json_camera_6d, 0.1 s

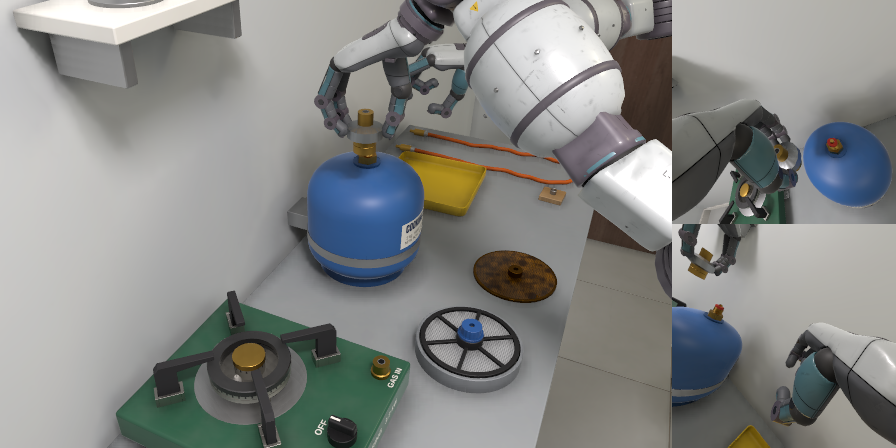R 164 -238 1214, -52 73 45, -85 -41 -32, 23, tips 24 28 133, 25 88 135, 8 54 93. L 44 -151 909, -1 83 56, 97 15 -21, 47, tips 22 -24 153, 34 -91 155, 9 -91 154. Base. Camera 700, 1 -83 -55
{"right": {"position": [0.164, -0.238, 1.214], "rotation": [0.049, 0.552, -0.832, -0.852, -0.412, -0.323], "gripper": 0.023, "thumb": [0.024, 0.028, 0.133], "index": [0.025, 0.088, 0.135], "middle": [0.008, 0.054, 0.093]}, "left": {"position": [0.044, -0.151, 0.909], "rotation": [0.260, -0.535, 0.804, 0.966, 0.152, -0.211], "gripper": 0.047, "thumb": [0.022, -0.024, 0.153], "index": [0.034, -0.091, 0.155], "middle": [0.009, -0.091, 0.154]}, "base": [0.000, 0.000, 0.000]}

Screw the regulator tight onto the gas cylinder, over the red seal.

{"right": {"position": [0.166, -0.238, 1.221], "rotation": [0.069, 0.553, -0.830, -0.843, -0.413, -0.345], "gripper": 0.023, "thumb": [0.024, 0.027, 0.132], "index": [0.025, 0.088, 0.135], "middle": [0.009, 0.054, 0.093]}, "left": {"position": [0.046, -0.166, 0.933], "rotation": [0.123, -0.550, 0.826, 0.992, 0.076, -0.097], "gripper": 0.032, "thumb": [0.024, -0.053, 0.146], "index": [0.032, -0.075, 0.152], "middle": [0.009, -0.076, 0.150]}, "base": [0.000, 0.000, 0.000]}
